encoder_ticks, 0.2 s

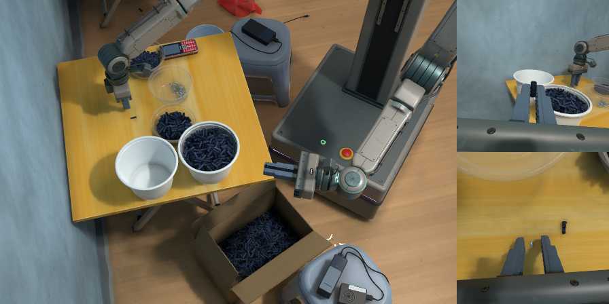R joints 23 31 39 31 -69 17, 522 -606 31, 0 1 -100, 67 74 0, 22. L joints 12 -10 66 85 -67 78, 598 -52 221, 34 -94 0, -94 -34 0, 7. Torso joints 660. Camera 1253 252 1480, -44 -28 -85, -53 85 -1
2315,2405,2491,2402,1262,2237,22,2189,1938,2804,3020,1290,2937,7,660

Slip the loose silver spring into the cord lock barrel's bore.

2326,2403,2462,2399,1279,2225,22,2189,1938,2804,3020,1290,2937,0,660
